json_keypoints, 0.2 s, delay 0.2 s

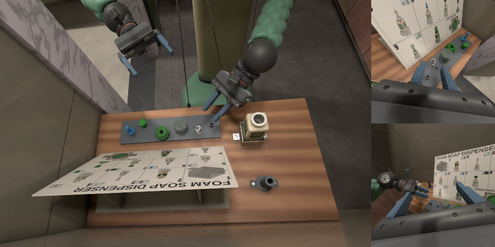R 391 -184 229, 74 66 -7, 67 -75 -1, 110. L 484 -11 107, 54 -57 -62, -73 -69 0, 38. Camera 752 8 690, -36 -15 -92, -12 99 -12
{"right": {"points": [301.9, -263.6, 237.4, 348.0, -135.4, 229.6, 434.5, -232.4, 228.4]}, "left": {"points": [419.0, 58.1, 181.4, 463.0, -30.4, 107.4, 505.1, 9.4, 107.6]}}

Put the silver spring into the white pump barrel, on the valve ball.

{"right": {"points": [301.7, -263.7, 237.3, 347.8, -135.5, 229.4, 434.2, -232.5, 228.4]}, "left": {"points": [434.5, 40.5, 158.9, 476.9, -49.5, 85.9, 519.9, -10.7, 86.0]}}
